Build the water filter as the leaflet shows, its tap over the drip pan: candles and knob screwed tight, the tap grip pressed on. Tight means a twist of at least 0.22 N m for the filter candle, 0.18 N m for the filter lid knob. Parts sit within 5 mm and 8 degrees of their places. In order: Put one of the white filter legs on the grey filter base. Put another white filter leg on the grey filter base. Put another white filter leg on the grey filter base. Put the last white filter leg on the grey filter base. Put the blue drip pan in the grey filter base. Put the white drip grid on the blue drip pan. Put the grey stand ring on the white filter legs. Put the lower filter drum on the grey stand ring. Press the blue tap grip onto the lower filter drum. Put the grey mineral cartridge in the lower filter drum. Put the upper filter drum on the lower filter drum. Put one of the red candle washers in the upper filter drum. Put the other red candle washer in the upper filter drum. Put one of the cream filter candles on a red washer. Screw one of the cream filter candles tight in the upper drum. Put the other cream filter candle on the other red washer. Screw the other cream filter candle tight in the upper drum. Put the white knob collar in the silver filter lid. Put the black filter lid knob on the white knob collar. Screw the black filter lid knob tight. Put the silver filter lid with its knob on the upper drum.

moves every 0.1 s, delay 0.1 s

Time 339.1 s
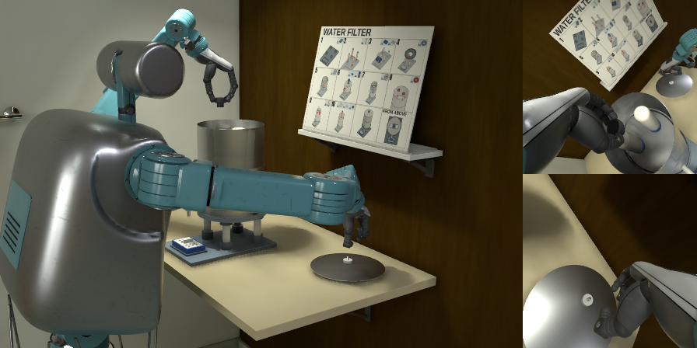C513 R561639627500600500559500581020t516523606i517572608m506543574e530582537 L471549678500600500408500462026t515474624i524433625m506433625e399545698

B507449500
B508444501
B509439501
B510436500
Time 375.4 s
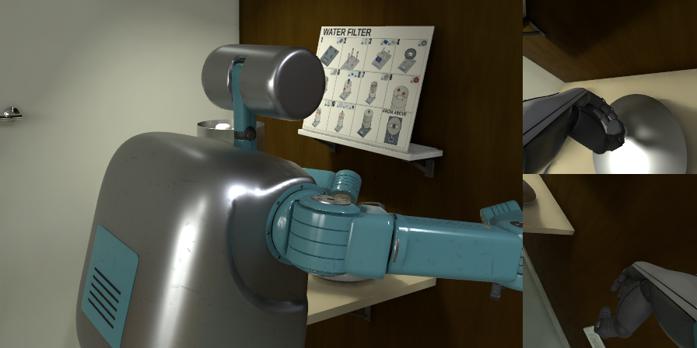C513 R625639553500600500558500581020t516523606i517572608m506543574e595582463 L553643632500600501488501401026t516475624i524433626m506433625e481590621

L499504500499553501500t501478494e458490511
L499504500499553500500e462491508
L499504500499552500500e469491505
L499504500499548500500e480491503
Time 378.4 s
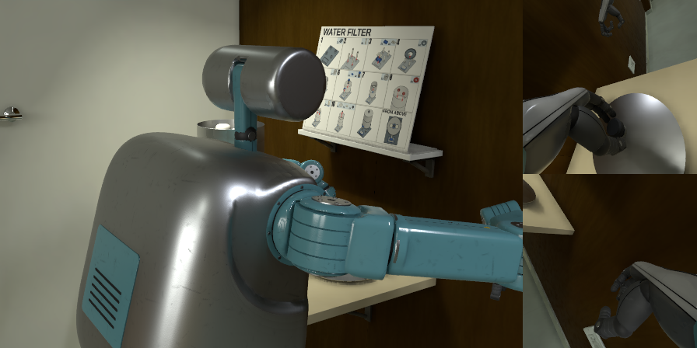C513 R625639553500600500558500581020t516523606i517572608m506543574e595582463 L553643632499600500402499521041t515482625i524425626m506425626e462584627

L500500499500462499500
L500500500500460499500
L501500500500457500500
L501499500500453500500
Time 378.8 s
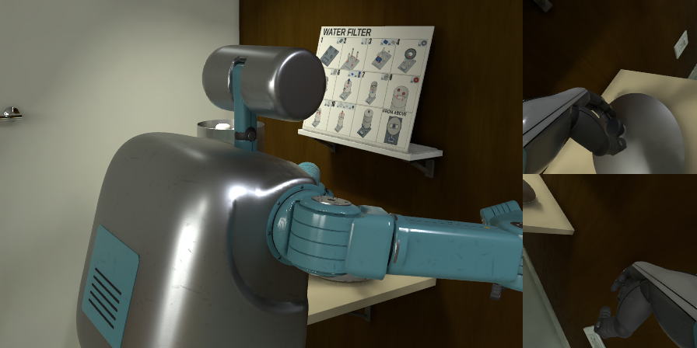C513 R625639553500600500558500581020t516523606i517572608m506543574e595582463 L553643632499600500406499465041t515482625i524425626m506425626e458582627

L501499501500449499500
L501500501501447499500e534507494
L500501501501447500500
L500500501501447501500
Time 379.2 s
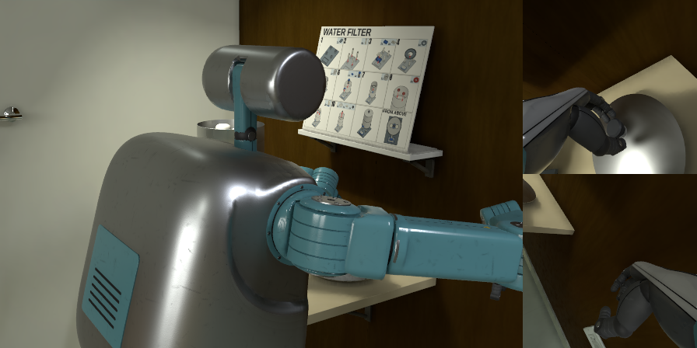C513 R625639553500600500558500581020t516523606i517572608m506543574e595582463 L553643632501600500455500411041t515482625i524425626m506425626e468586626

L500500500500447501500
L500500499500447501500e546508479
L500500499500455501500
L500500499500474501500
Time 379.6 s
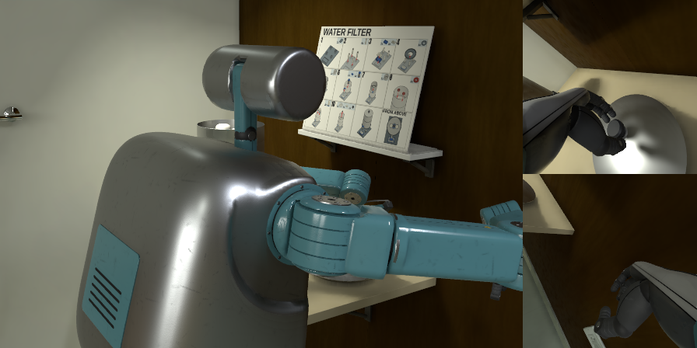C513 R626639553500600500558500581020t516523606i517572608m506543574e595582463 L553643632501600500529500404041t515482625i524425626m506425626e486590619

L499501499
hold
hold
Lt500494500i500506500m500505500
Lt500493500i500507500m500506500
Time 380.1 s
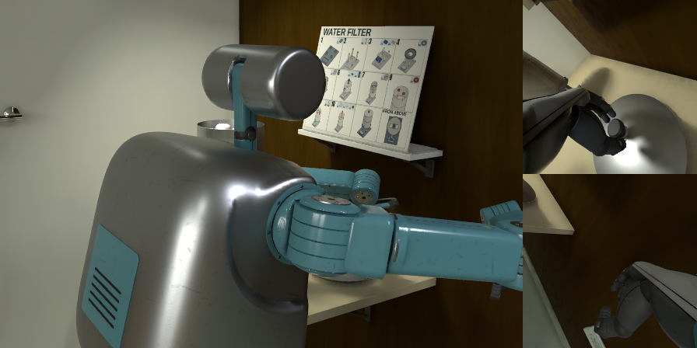C513 R625639553500600500558500581020t516523606i517572608m506543574e595582463 L553643632500600500542500409041t515482625i524425626m506425626e491590616

Li500507500m500506500
Lt500495500i500507500m500506500
Lt500500499i500502500m500506500
Lt500494499i499505499m500503499
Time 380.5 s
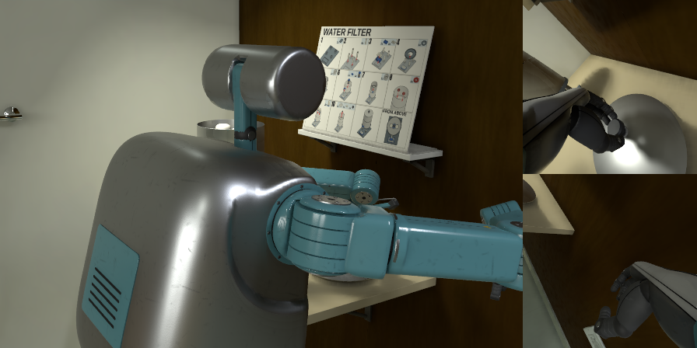C513 R625639553500600500558500581020t516523606i517572608m506543574e595582463 L553643632500600500542500409030t515476625i524432626m506431626e491590616

Lt501481495i498510497m500507497
Lt503470490i498514495m500511494
Lt502476493i498512496m500509496
L500500500500503500500
L500503500500520500500t502478494
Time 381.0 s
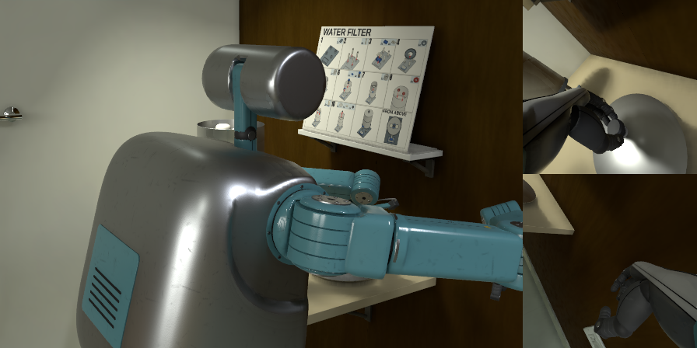C513 R625639553500600500558500581020t516523606i517572608m506543574e595582463 L553643632500600500542500409026t515474624i524433626m506433625e491591616

L500505501500539500500e469495517
L499506500500548500500t503477492m500510496e461492520
L500505500500550501500t503473491i498514496m500511496e458492517
L500505500499551501500t503471489i498515495m500512495e458493514
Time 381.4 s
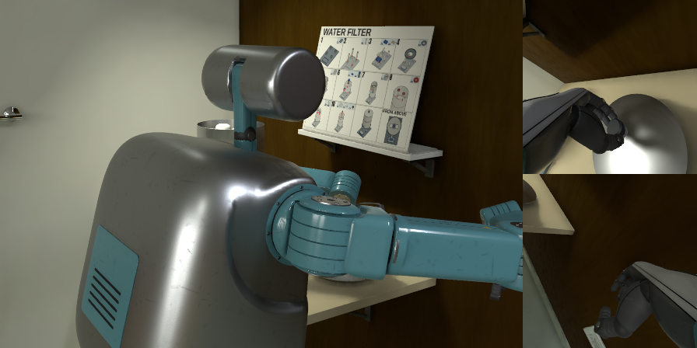C513 R625639553500600500558500581020t516523606i517572608m506543574e595582463 L553643632500600501488501401026t515474624i524433625m506434625e481588622

L499505500499551500500t503469489i498516495m500513495e459492511
L499505500499550500500e463492508
L499505499499550501500t503470489e470492505
L499505499499547501500e479493503
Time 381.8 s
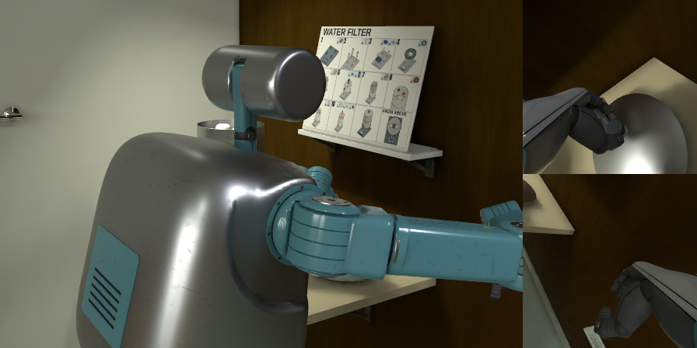C513 R625639553500600500558500581020t516523606i517572608m506543574e595582463 L553643632500600500424500435025t515474624i524433625m506434625e464584627

L499505499499543500500e489492502
L499505499499540500500e496494501
L499505500500538500500
L499505500500537501500
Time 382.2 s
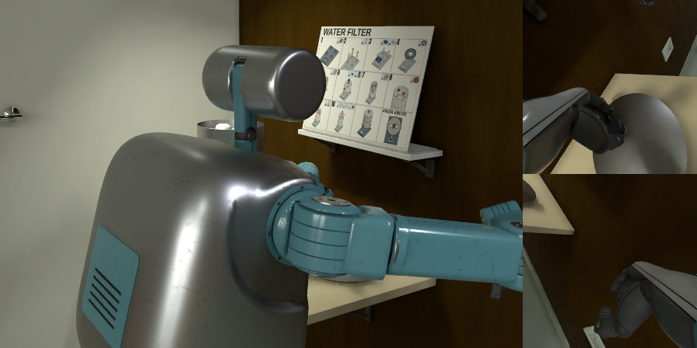C513 R625639553500600500558500581020t516523606i517572608m506543574e595582463 L553643632500600500400500491025t515474624i524433625m506434625e459581627

L499505500499539501500
L499505500499541501500
L499505499499534500500
L499505499499518500500
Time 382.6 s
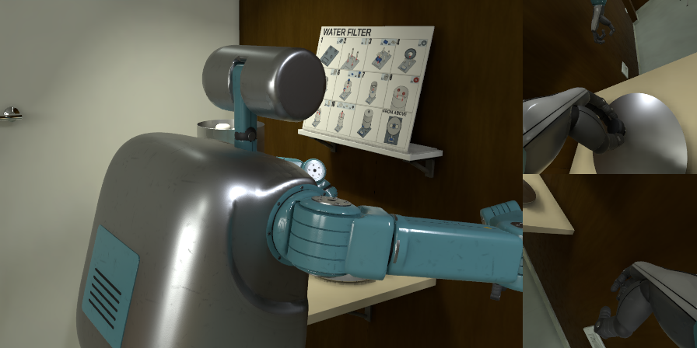C513 R625639553500600500558500581020t516523606i517572608m506543574e595582463 L554643632500600500411500546025t516474624i524433625m507434625e465584627

hold
L499505499500501501500
hold
L499505499500507501500
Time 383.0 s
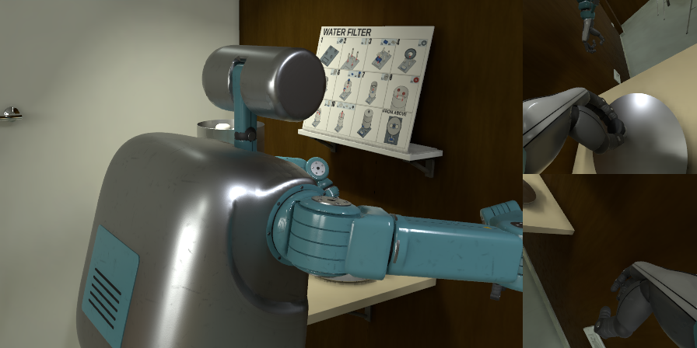C513 R625639553500600500558500581020t516523606i517572608m506543574e595582463 L554643632501600500416501554025t516474624i524433625m507434625e468585626

L499505500500521501500
L499505500500532501500
L499505500500535501500
L498505499500529501500
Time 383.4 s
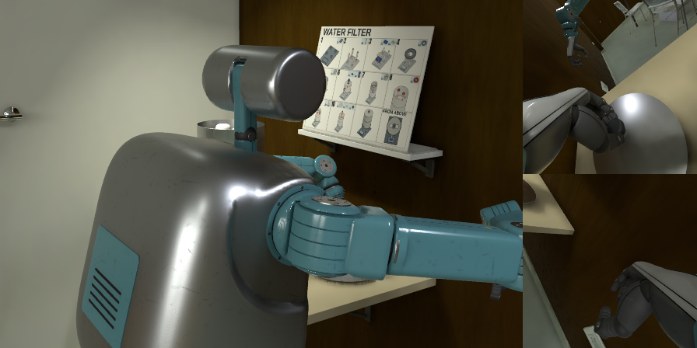C513 R625639553500600500558500581020t516523606i517572608m506543574e595582463 L554643632501600500437500578025t517474624i524433625m507434625e476586624

L498505499500516501500
hold
hold
Lt499476492i498514496m499510496
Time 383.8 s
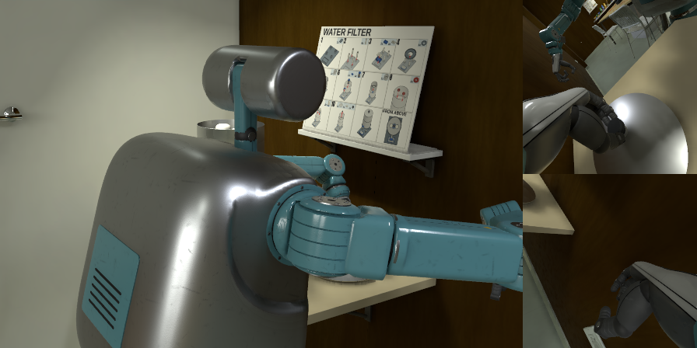C513 R625639553500600500558500581020t516523606i517572608m506543574e595582463 L554643632501600500454500589025t518474624i524433625m506434625e486586620

Lt499491498i499505499m500504499
Lt500501500i500499500m500499500
L499505500500501501500t500501500i500499500
Lt500502500i500498500m500498500
L499502500500497501500t500502500i500498500m500498500e496497502
L499499501500480500500t500504500i500495500m500495500e473496511
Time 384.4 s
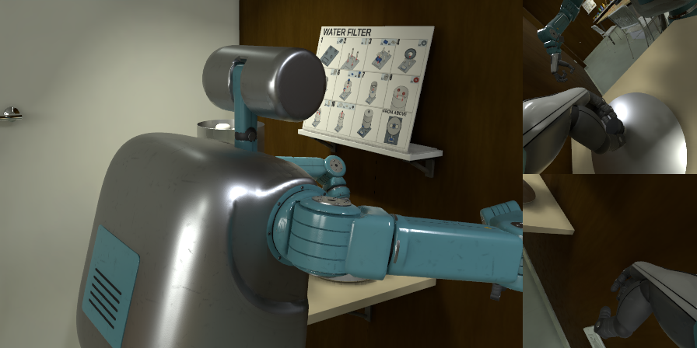C513 R625639553500600500558500581020t516523606i517572608m506543574e595582463 L553644632500600500454500589030t518476624i524431626m506432625e486587620

L500497500500463500500t499505500i500495500m500493500
L499496500500455499500t498504500m500495500
L500496499500453499500
L500497500500456499500
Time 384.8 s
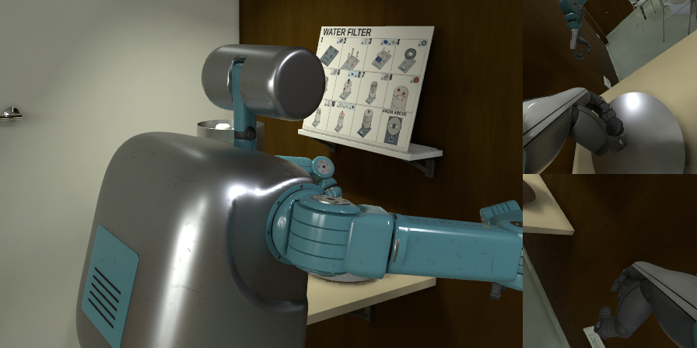C513 R625638553500600500558500581020t516523606i517572608m506543574e595582463 L553644632499600501421499561040t517481624i524426626m506425625e471585625

L501498499500460499500t499500500e476487505
L500499499499462499500
L500500499499462499500
L500500499500465499500e495506499
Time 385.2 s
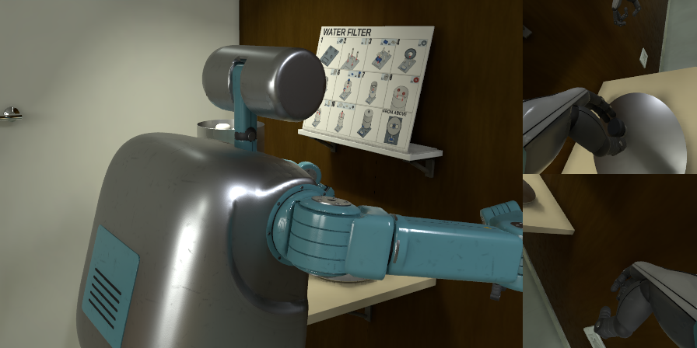C513 R625639553500600500558500581020t516523606i517572608m506543574e595582463 L553643632499600501400499504041t516481624i524425626m506425625e460580628

L501500500500477499500
L501500501
hold
hold
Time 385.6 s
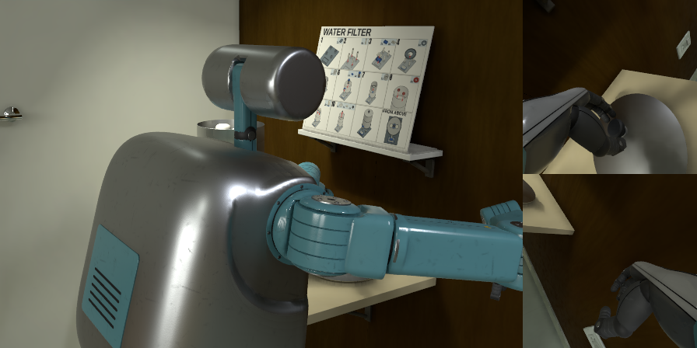C513 R625639553500600500558500581020t516523606i517572608m506543574e595582463 L553643632500600500404500470041t516481624i524425626m506425625e458582627

Lt500498500i500504500m500502500
Lt500495500i500506500m500504500
Lm500504500
Lt499496500i500506499m500504500
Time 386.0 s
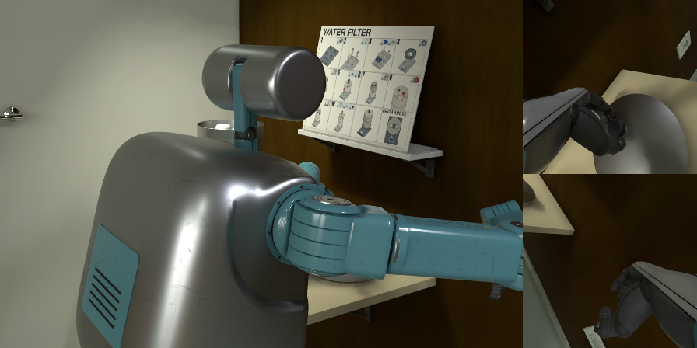C513 R625639553500600500558500581020t516523606i517572608m506543574e595582463 L553643632500600500404500471035t516479624i524429626m506428625e458582627

Lt499497500i500506499m500504500
Lt500501500i500503500m500504500
Li499500500m500504500
Lm500504500
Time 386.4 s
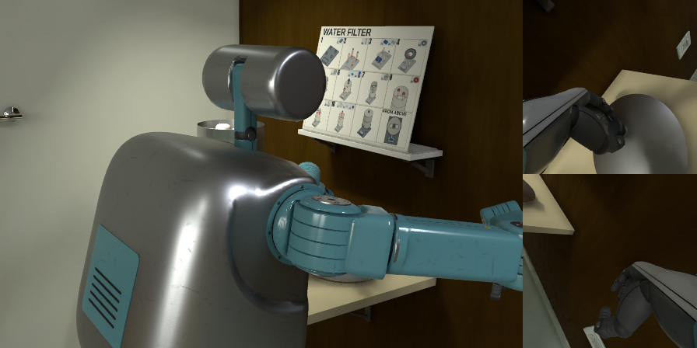C513 R625639553500600500558500581020t516523606i517572608m506543574e595582463 L553643632500600500404500471030t515478624i524432626m506432625e458582627

Lm500502500
L500501500500502500500t500489498i500506498m500504498
L500503500500515500500t501481496i500510498m500507497
L499506500500529500500t501483496
L499505500500536500500t501481495i499510498m500508497
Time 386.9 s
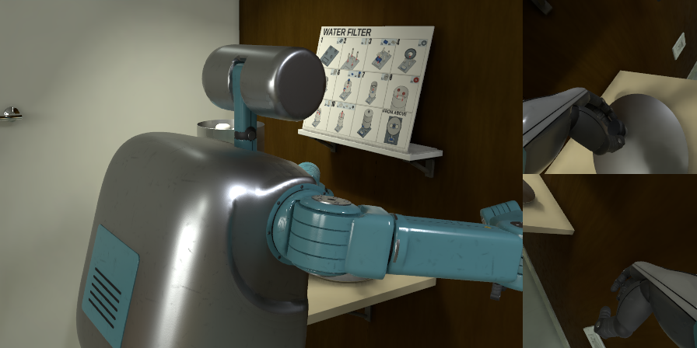C513 R625639553500600500558500581020t516523606i517572608m506543574e595582463 L553643632500600500402500479027t516476624i524433625m506435625e458582627

L500505500500538501500t499478493i498513496m500510496
L500505500500539501500t497475492i498515495m500511496
L499504499500539500500t496472491i498517495m500511496
L499504499499528500500
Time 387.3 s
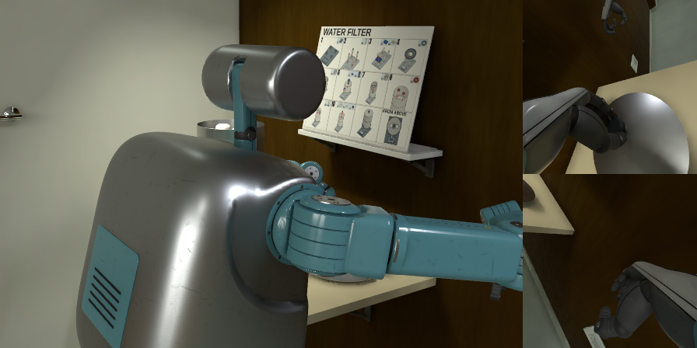C513 R625639553500600500558500581020t516523606i517572608m506543574e595582463 L553643632500600501405500532025t521475624i524433625m506436624e463584627

Lt494472490
Lt493472490
hold
hold
L499500500t492473490m500510496
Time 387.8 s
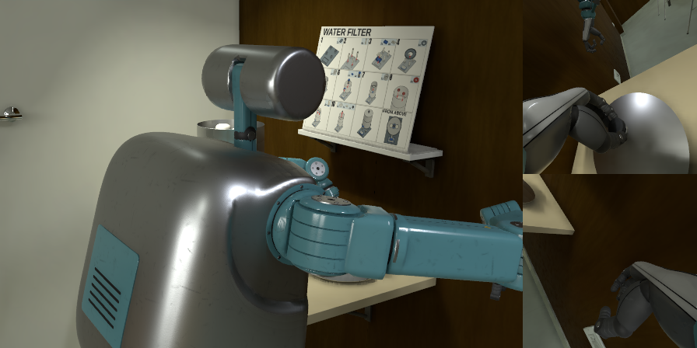C513 R625639553500600500558500581020t516523606i517572608m506543574e595582463 L553643632501600500415501553024t522474624i525433625m506436624e468586626

L499494501
L500485501
L500475500
L497466501501499500500t503473491i496514495m500514494
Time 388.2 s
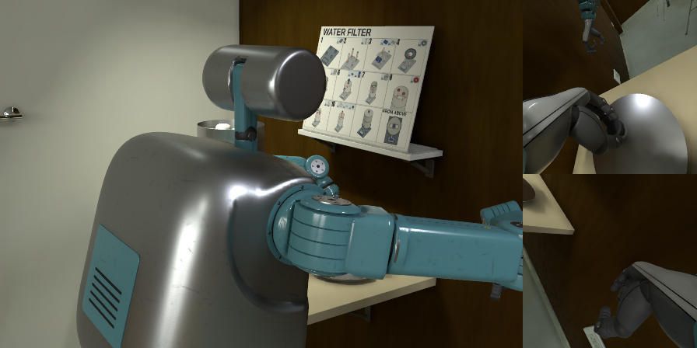C513 R625639553500600500558500581020t516523606i517572608m506543574e595582463 L553641632500600500416500554025t511474623i525435625m506434625e468585626

L492460502500496500500
L485454502500493500500t507473491e478479505
L479451502500490500500e471478504
L477450503500489500500e470479502
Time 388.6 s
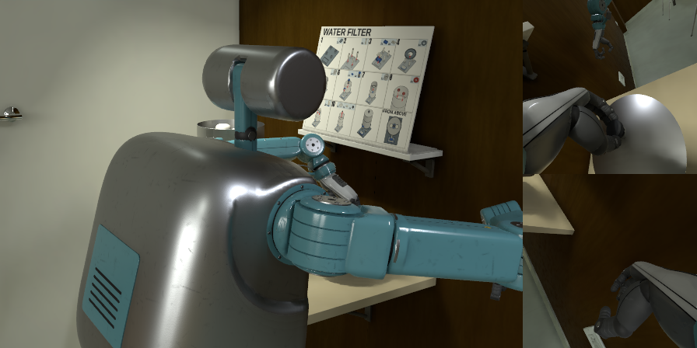C513 R626639553500600500558500581020t516523606i517572608m506543574e595582463 L550624633500600500413500549025t510474623i524435625m506433625e462578628

L477450504499488500500
L477450503499488500500
L477450503500489500500t506472491i497515495
L477450503500489500500
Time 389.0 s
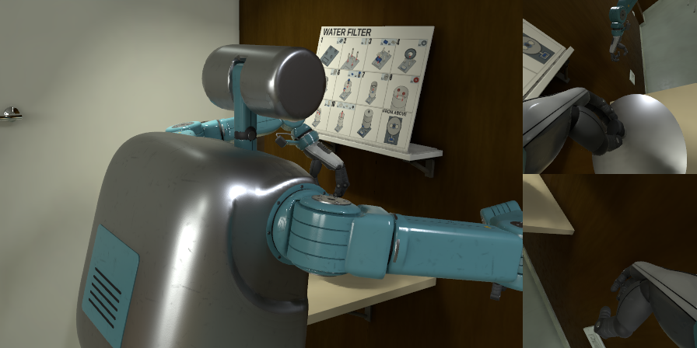C513 R625639553500600500558500581020t516523606i517572608m506543574e595582463 L540603634500600500406500533025t512475624i524435625m506434625e451570628

L477450503499489501500
L477450503499488501500
L477450504500488500500
Re500500499 L477450504500489500500e493483497
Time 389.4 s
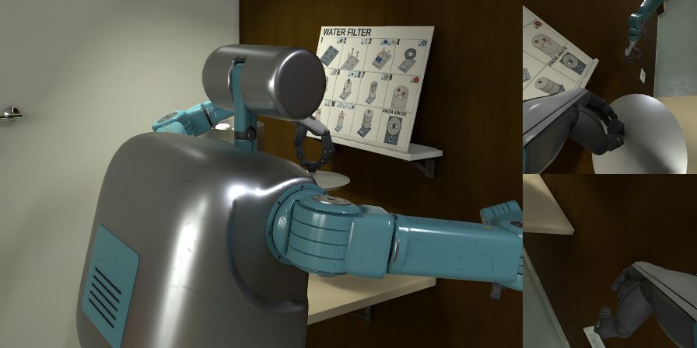C513 R625639553500600500558500581020t516523606i517572608m506543574e595582463 L530582636500600500401500516026t514475624i524435625m506434624e444564627

L477450503500489500500t505471490m499512495
L476450504500488500500
L476452507500488500500
L473459516500488500500
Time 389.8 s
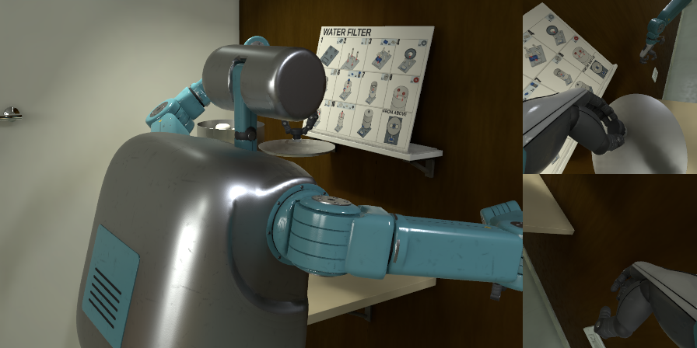C513 R625639553500600500558500581020t516523606i517572608m506543574e595582463 L520561637501600500400501499025t516475624i523434625m506435624e442558626

L470469527500487501500
L469482537500487501500
L470492543501487500500
L471498546501488500500e495495498
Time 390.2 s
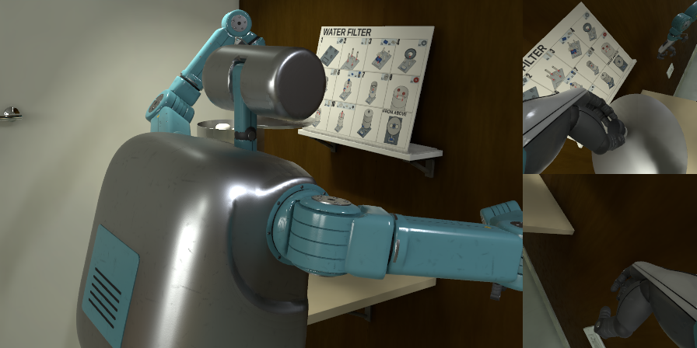C513 R625639553500600500558500581020t516523606i517572608m506543574e595582463 L507547648501600499402500480025t516475624i523434625m505435624e442553625

L471500546501489501500e498493498
L471500546501489501500e501494497
L472501545501489500500t502471490i498516494m501511496e504491498
L475501541501490500500
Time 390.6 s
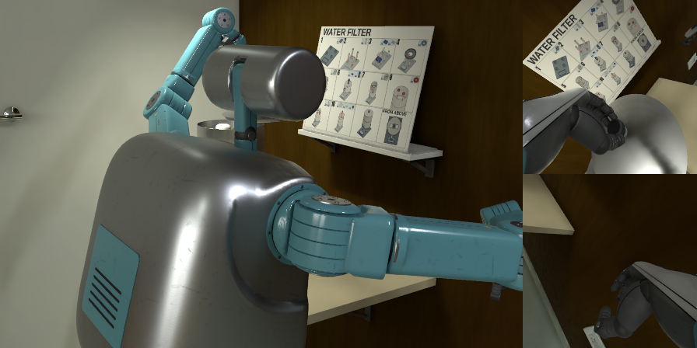C513 R625639553500600500558500581020t516523606i517572608m506543574e595582463 L494547667501600499407500464025t517475624i523434625m505435624e441550624

L479500535501491501500
L484500526501493501500
L489500518501496501500
L494500511502498501500
